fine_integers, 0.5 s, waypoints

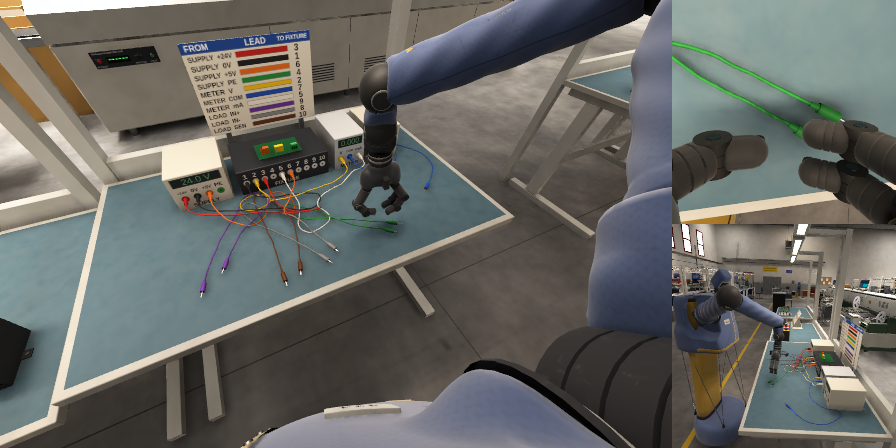R 633 -295 76, -6 -10 -99, 1 -99 10, 22, tips 0 -23 159, 15 22 160, -15 22 160. Base. Head -15 48. Camera 132 -26 639, 64 -17 -75, -26 -97 0
63340,-29507,7565,30391,119,-978,2223,0,-2277,15850,1517,2200,16015,-1517,2192,16019,0,0,0,-2601,8369

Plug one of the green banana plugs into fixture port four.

61646,-31055,4959,27415,12119,-104,2261,0,-2269,15852,1517,2280,16025,-1517,2196,16053,2,0,-5,-2599,8369
